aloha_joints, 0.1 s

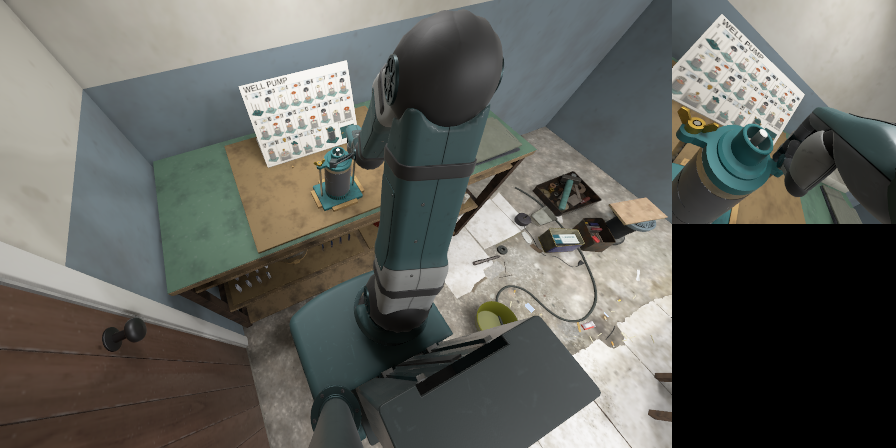R joints 19 15 136 -28 0, 542 -153 214, 32 -11 -94, 89 -31 34, 0, tips 21 44 80, 17 46 124, 6 44 74. Torso joints 692. Base. Head -24 60. Camera 1 145 797, 46 -21 -86, -41 -91 0
[0.338, 0.261, 2.372, -0.482, -0.002, 0.00, 0.021, 0.044, 0.080, 0.017, 0.046, 0.124, 0.006, 0.044, 0.074, 0.692, 0.000, 0.000, 0.000, -0.425, 1.042]

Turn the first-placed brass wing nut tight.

[0.344, 0.295, 2.318, -0.463, -0.001, 0.00, 0.021, 0.044, 0.080, 0.017, 0.048, 0.125, 0.006, 0.044, 0.074, 0.692, 0.000, 0.000, 0.000, -0.425, 1.041]
